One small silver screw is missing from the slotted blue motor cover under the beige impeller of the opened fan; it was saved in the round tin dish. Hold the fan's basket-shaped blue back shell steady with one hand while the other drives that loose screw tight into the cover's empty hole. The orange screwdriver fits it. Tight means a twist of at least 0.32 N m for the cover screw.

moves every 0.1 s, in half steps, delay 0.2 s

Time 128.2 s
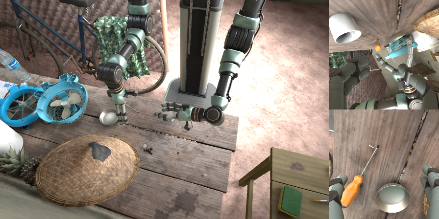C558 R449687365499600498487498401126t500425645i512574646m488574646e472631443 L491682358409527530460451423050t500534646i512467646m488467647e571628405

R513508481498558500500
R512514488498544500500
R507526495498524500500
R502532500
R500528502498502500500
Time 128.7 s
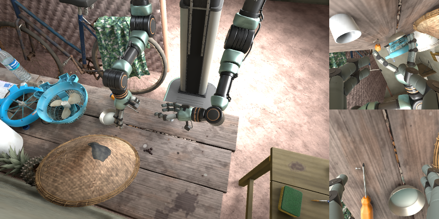C558 R452692361498600498444497417126t500425645i512574646m488574646e475630439 L491682358409526530460451423050t500534646i512467646m488467647e571628405

R500520502
hold
hold
hold
hold
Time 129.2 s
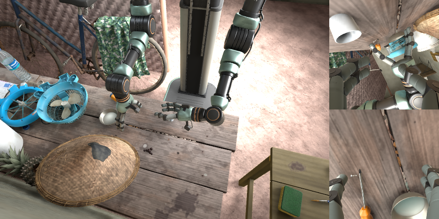C558 R452696361498600497444496417126t500425645i512574646m488574646e474630439 L491682358409526530460451423050t500534646i512467646m488467647e571628405

R500500500
R500502500
R500504498
R500502498
R497500496
R497498496
R497498496
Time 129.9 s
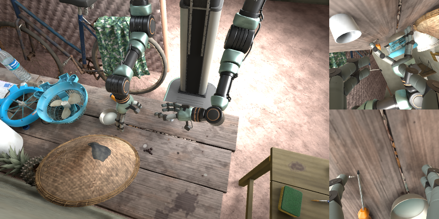C558 R452697360498600497444496417126t500425645i512574646m488574646e474630438 L491682358409526530460451423050t500534646i512467646m488467647e571628405

R497498496
hold
hold
hold
hold
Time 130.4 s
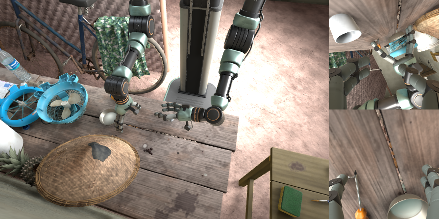C558 R451697359498600497444496417126t500425645i512574646m488574646e473630438 L491682358409526530460451423050t500534646i512467646m488467647e571628405

R500498500
R498496498
hold
R498496500
R500496500
R500494498
R500494498
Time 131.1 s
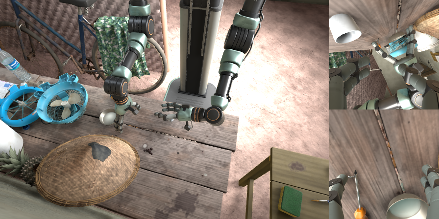C558 R451697359498600497444496417126t500425645i512574646m488574646e473629437 L491682358409526530460451423050t500534646i512467646m488467647e571628405

R500496498
R498496498
hold
hold
hold
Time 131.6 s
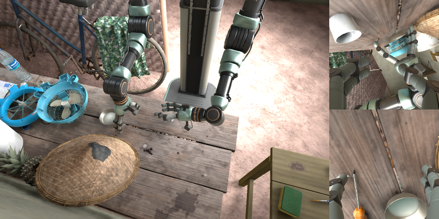C558 R450696358498600497444496417126t500425645i512574646m488574646e472629436 L491682358409526530460451423050t500534646i512467646m488467647e571628405

R500490502
R502484502
R503482504
R503486504
hold
hold
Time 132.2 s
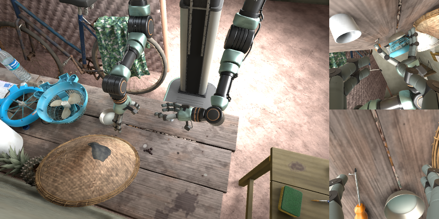C558 R450693358498600497444496417126t500425645i512574646m488574646e473629437 L491682358409526530460451423050t500534646i512467646m488467647e571628405

R500498502
hold
Rt500505500i500495500m500495500
R501498504500502500500t500513500i500488500m500488500
R503498506500504500500i500488500m500488500
R503498506500508500500t500510500i500489500m500489500
R503496508500510500500t500507500i500489500m500489500
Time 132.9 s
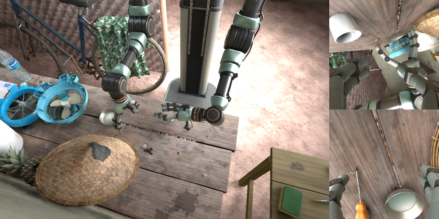C558 R450693358498600497443496418115t500434646i512566647m488566647e473629437 L491682358409526530460451423050t500534646i512467646m488467647e571628405

R502496510500512500500t500505500i500488500m500489500
R504496511500514498500t500505500i500489500m500489500
R504496511502514498500t500506500i500488500m500489500
R504496511502514500500t500507500i500488500m500488500
R504496513500516500500t500508500i500488500m500488500
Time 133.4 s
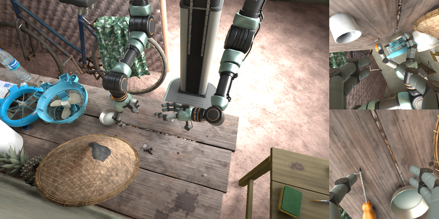C558 R451692360499600497435497424089t500444646i512549647m488550647e473630439 L491682358409526530460451423050t500534646i512467646m488467647e571628405

R504498513500516500500t500509500i500488500m500488500
R504498513500516500500t500509500i500488500m500488500
R504496511500514500500t500509500i500489500m500489500
R504496511500514500500t500509500i500495500m500495500
R504498511500516500500t500511500i500496500m500495500
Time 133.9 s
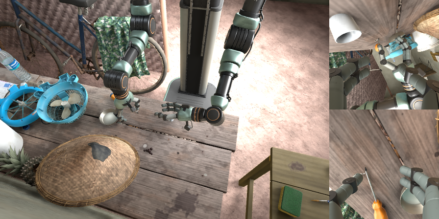C558 R452692364498600498424498435057t500457646i512530647m488531647e475631442 L491682358409526530460451423050t500534646i512467646m488467647e571628405

R504498513500516498500t500512500
R504498513502514498500t500503499i500495499m500495499
R502498514502516500500t500512497i500489497m500488497
R504500511500516500500t500502500i500499500m500499500
R504500511500516500500t500511498i500495499m500495499
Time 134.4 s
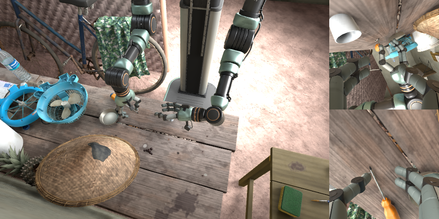C558 R453692366499600499417499445040t500469645i512525646m488525646e475631444 L491682358409526530460451423050t500534646i512467646m488467647e571628405

R504500511500516500500t500499501i500506501m500506501
R504498511500514500500
R504500513500514500500i500505501m500505501
R504500513500516498500t500498501
R504500513500516498500
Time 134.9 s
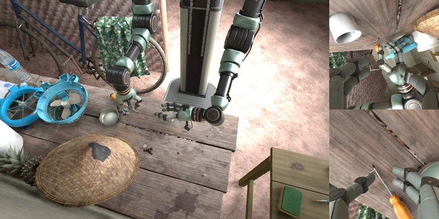C558 R454692369499600499409499458035t500473645i512525646m488525646e476632447 L491682358409526530460451423050t500534646i512467646m488467647e571628405

R502500512502514500500
R502500510502512500500
R503500508500510500500
R503502508500508500500
R503504506
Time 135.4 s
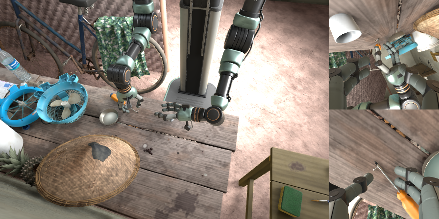C558 R455693372500600500405500470037t500472646i512526647m488526647e477632449 L491682358409526530460451423050t500534646i512467646m488467647e571628405

R501506504500502500500
R500508502
R500508502
hold
hold
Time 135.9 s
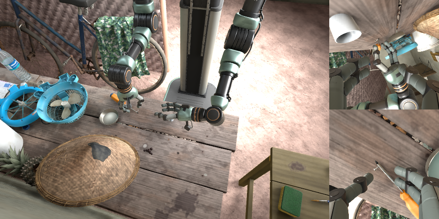C558 R455695373500600500404500472037t500472646i512526647m488526647e477632449 L491682358409526530460451423050t500534646i512467646m488467647e571628405

hold
R500500502500502500500
R500502502
R498504500500502500500
R498506500498504500500
R500506502
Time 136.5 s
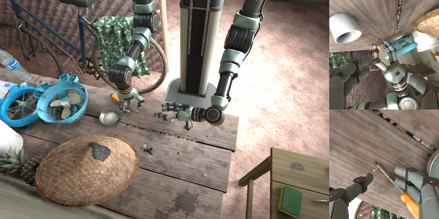C558 R455696373500600500404500473037t500472646i512526647m488526647e477632449 L491682358409526530460451423050t500534646i512467646m488467647e571628405

R501504504500504500500
R500502502500504500500
R500500500500506500500
R500500502500508500500
R498498502500510500500
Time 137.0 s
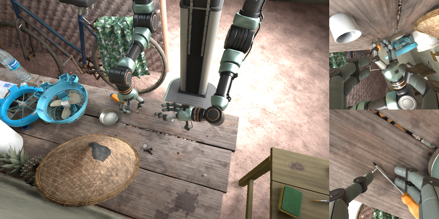C558 R455697373500600500403500477037t500472646i512526647m488526647e476632449 L491682358409526530460451423050t500534646i512467646m488467647e571628405

R498498502500508500500
R500498502500506500500
R500498502500504500500
R500498502500504500500
R500498502
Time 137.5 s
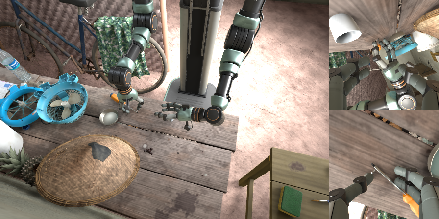C558 R454697373500600500401500483037t500472646i512526647m488526647e476632449 L491682358409526530460451423050t500534646i512467646m488467647e571628405

hold
hold
hold
hold
R502498502500498500500
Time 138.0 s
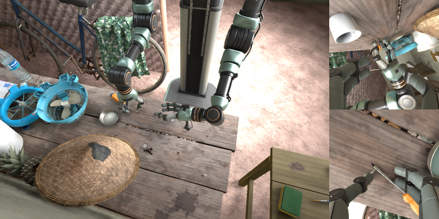C558 R454697373500600500401500485037t500472646i512526647m488526647e476632449 L491682358409526530460451423050t500534646i512467646m488467647e571628405

hold
R502500502500498500500
R502500502498496502500
hold
hold
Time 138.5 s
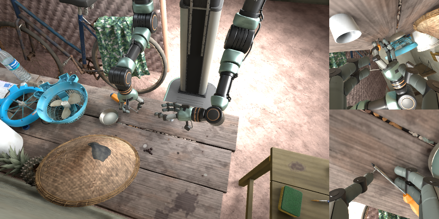C558 R455697373499600500402499482037t500472646i512526647m488526647e476632449 L491682358409526530460451423050t500534646i512467646m488467647e571628405

hold
R500498502500502500500
hold
hold
hold
hold
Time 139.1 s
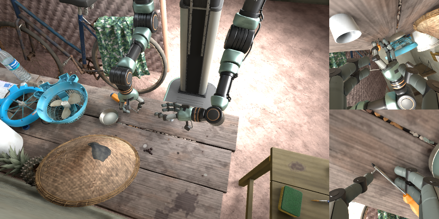C558 R455697373499600500401499483037t500472646i512526647m488526647e477632450 L491682358409526530460451423050t500534646i512467646m488467647e571628405

R500500500
R500500500500502500500
hold
R498498502500504498500
R498496502501504496500
R498496502501504496500
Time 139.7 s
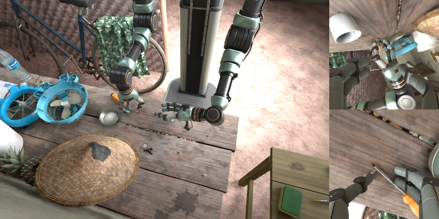C558 R454698373500600500401500485037t500472646i512526647m488526647e476632450 L491682358409526530460451423050t500534646i512467646m488467647e571628405

R500496502499504496500
R498496502499506494500
R498496502499506494500
R498498502499506494500
R498498502499506494500
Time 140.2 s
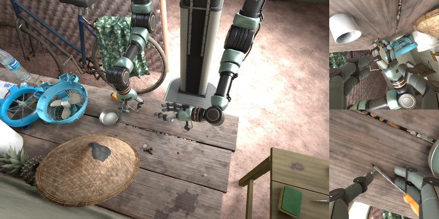C558 R454697373504600500401504489037t500472646i512526647m488526647e473632450 L491682358409526530460451423050t500534646i512467646m488467647e571628405

R498498500499506496500
R498496500499506496500
R498496500499506496500
hold
R500498502500502498500
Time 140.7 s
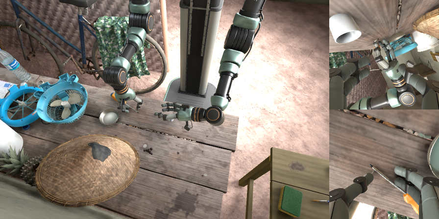C558 R453697373509600499401509495037t500472646i512526647m488526647e471632450 L491682358409526530460451423050t500534646i512467646m488467647e571628405

R500498502500502498500
hold
hold
hold
R502484500t500492500i500508500m500508500
R502470500t500483500i500517500m500517500
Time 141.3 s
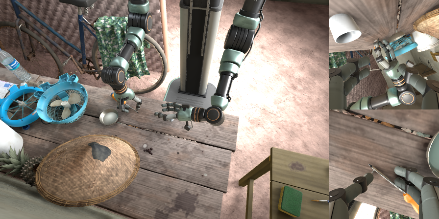C558 R453697373510599499401510496037t500472646i512526647m488526647e470632450 L491682358409526530460451423050t500534646i512467646m488467647e571628405

R500462502500492500500t500476500i500524500m500524500
R500464502498480500500t500473500i500528500m500527500
R500474498498462502500t500472500i500526500m500526500
R499488496498444502500t500477500i500524500m500524500
R499494494496432503500i500517499m500517499
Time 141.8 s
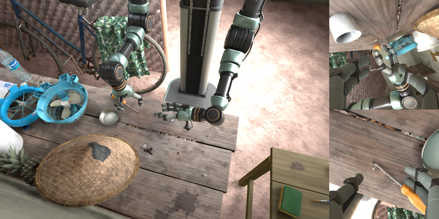C558 R453689373510600499401509486090t500446646i512553647m488553647e470632450 L491682358409526530460451423050t500534646i512467646m488467647e571628405

R499494494496426503500
R499494496496424503500t500496499
R499496496496422503500t500498499
R497496496497424505500m500501500
R497496496497424505500
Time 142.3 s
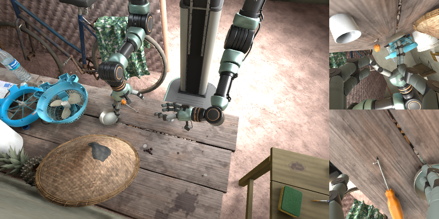C558 R453688371507600502434506425126t500426646i512574646m488573647e471632447 L491682358409526530460451423050t500534646i512467646m488467647e571628405

R499494496496426503500
R499494496496424503500
R499494496496424503500
R497496496496424503500
R497496494496424503500
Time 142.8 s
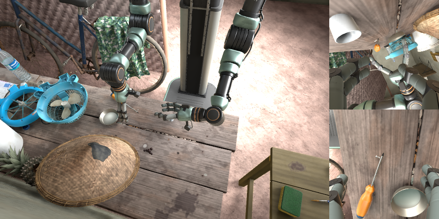C558 R452687370502600502497502400126t500425645i512574646m488574647e473632445 L491682358409526530460451423050t500534646i512467646m488467647e571628405

R497496496499426504500
R497496496501424504500
R495498497503424504500
R495500495503424504500
R495500497503424504500
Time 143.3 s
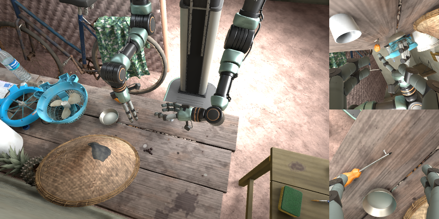C558 R451687368499600501556502417126t500425645i512574646m488574647e474631444 L491682358409526530460451423050t500534646i512467646m488467647e571628405

R495498497503422504500
R495498497503424504500
R495500495503424504500
R495500495503424504500
R495498497503424504500
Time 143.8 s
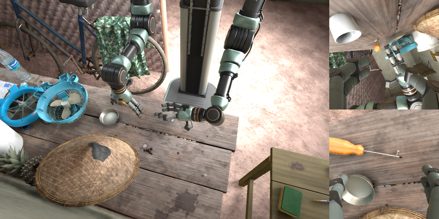C558 R449687367495600502596506473126t500425645i512574646m488574647e474631443 L491682358409526530460451423050t500534646i512467646m488467647e571628405

R493498497503424504500
R493498497503424504500
R493500497503428504500
R495502497503434504500
R498506498502446502500
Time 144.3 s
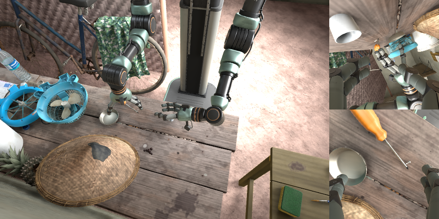C558 R447687366491600499589509546126t500425645i512574646m488574647e474631443 L491682358409526530460451423050t500534646i512467646m488467647e571628405

R500518500502466502500
R500530500500484502500
R500530502500494500500
R500524502
R500514502
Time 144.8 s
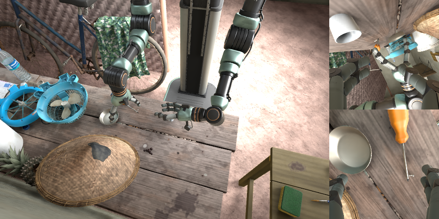C558 R447692365490599498572509568126t500425645i512574646m488574647e474631443 L491682358409526530460451423050t500534646i512467646m488467647e571628405

hold
hold
hold
R502500500500498500500t500501501
R504500497500494500500
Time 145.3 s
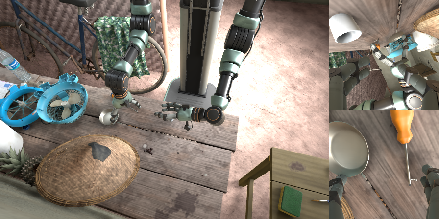C558 R447695365490599498572509569126t500424645i512574646m488574647e474631443 L491682358409526530460451423050t500534646i512467646m488467647e571628405

R506500497500492500500
R507498495500488500500t500501501
R507498495502486498500
R507498495502486498500
R507498495500488500500
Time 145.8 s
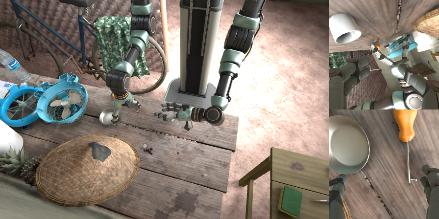C558 R448695364490599497567509574126t500425646i512574646m488574647e475631442 L491682358409526530460451423050t500534646i512467646m488467647e571628405

R508498497500490500500t500500499
R504500497500492500500
R502504498
R500504498t500499500
R500502500
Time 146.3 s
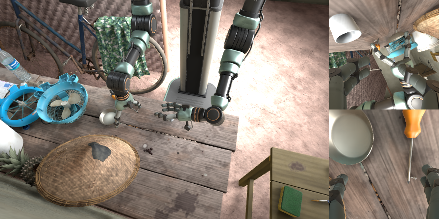C558 R449696362491600497559508580126t500425645i512574646m488574647e475631441 L491682358409526530460451423050t500534646i512467646m488467647e571628405

R498500498
R498500498
hold
hold
hold
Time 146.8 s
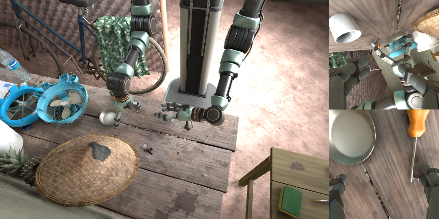C558 R449696362491600497560508580126t500425646i512574646m488574646e475630440 L491682358409526530460451423050t500534646i512467646m488467647e571628405

hold
R498498500
R498498498
R495498497
R495498495m500499500
R493496493
R493494493
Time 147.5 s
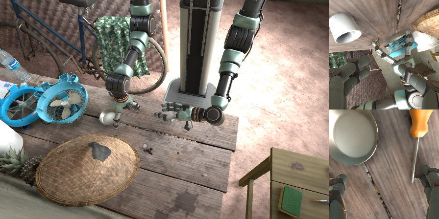C558 R448696361491600497560508580126t500425646i512574646m488574647e474630439 L491682358409526530460451423050t500534646i512467646m488467647e571628405

R495494493
R495492493m500501500
R495492493
R495492495
R495494497
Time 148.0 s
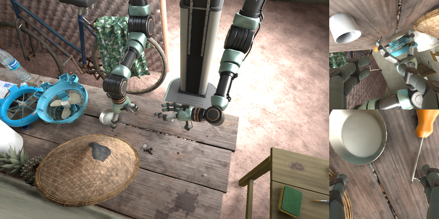C558 R446695358491600497560508580126t500425646i512574646m488574646e472629437 L491682358409526530460451423050t500534646i512467646m488467647e571628405

hold
R500498500
hold
hold
hold
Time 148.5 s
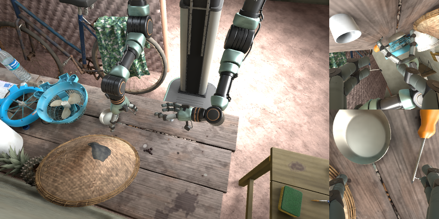C558 R445695358491600497560508580126t500425646i512574646m488575646e471629436 L491682358409526530460451423050t500534646i512467646m488467647e571628405

hold
R498498500
R498498498
R495496497
R495494495
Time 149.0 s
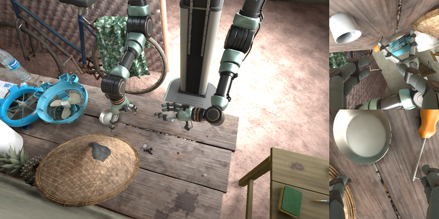C558 R445695357491600497560508580126t500425646i512574646m488575646e471629436 L491682358409526530460451423050t500534646i512467646m488467647e571628405

hold
hold
R500498502
hold
hold
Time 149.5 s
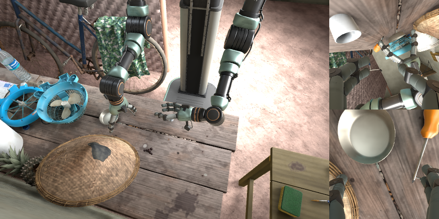C558 R444694357491600497560508580126t500425646i512574646m488575646e470629435 L491682358409526530460451423050t500534646i512467646m488467647e571628405

hold
R498498500
R498498498
R497496496
R497496496
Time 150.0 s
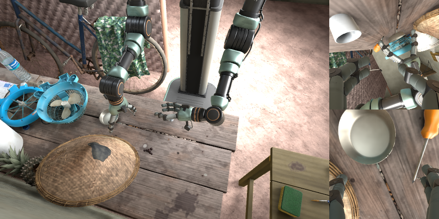C558 R444694356491600497560508580126t500425646i512574646m488575646e470628435 L491682358409526530460451423050t500534646i512467646m488467647e571628405

R498496498
R498498500
hold
R500498500
Rm500499500
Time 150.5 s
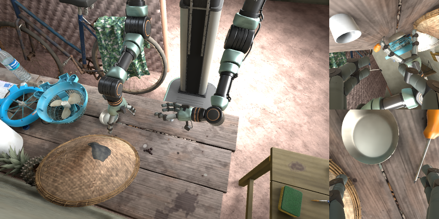C558 R443694356491600497560508580126t500425646i512574646m488575646e469628434 L491682358409526530460451423050t500534646i512467646m488467647e571628405

hold
hold
hold
hold
R500498500m500499501
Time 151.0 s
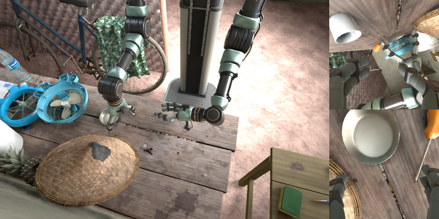C558 R443694355491600497560508580126t500425646i512574646m488574646e469628434 L491682358409526530460451423050t500534646i512467646m488467647e571628405

hold
R500498498
hold
R498498500
R498498500
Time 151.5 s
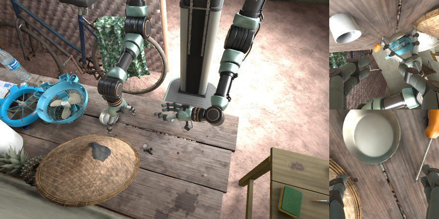C558 R443694355491600497560508580126t500425646i512574646m488575647e469628433 L491682358409526530460451423050t500534646i512467646m488467647e571628405

Rm500498501
hold
hold
Rm500498500
R500498500
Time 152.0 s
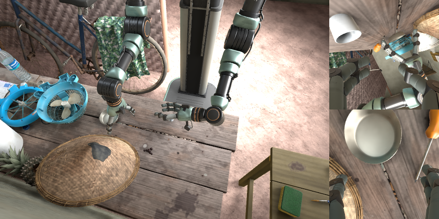C558 R442694355491600497560508580126t500425646i512574646m488575647e469628433 L491682358409526530460451423050t500534646i512467646m488467647e571628405

Rm500498500
hold
hold
hold
hold
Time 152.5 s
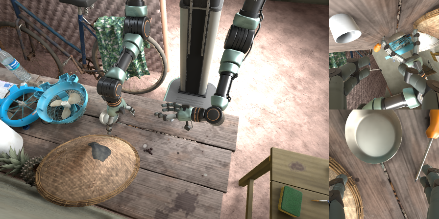C558 R442694354491600497560508580126t500425646i512574646m488573647e469628433 L491682358409526530460451423050t500534646i512467646m488467647e571628405

hold
hold
Rm500500501
R503498504
hold
hold
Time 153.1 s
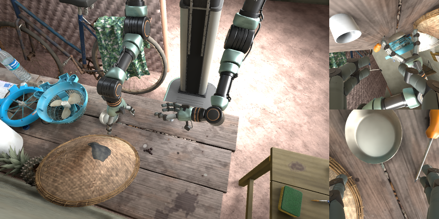C558 R442694355491600497560508580126t500424646i512574646m488574647e469628433 L491682358409526530460451423050t500534646i512467646m488467647e571628405

Rm500499500
hold
hold
hold
hold
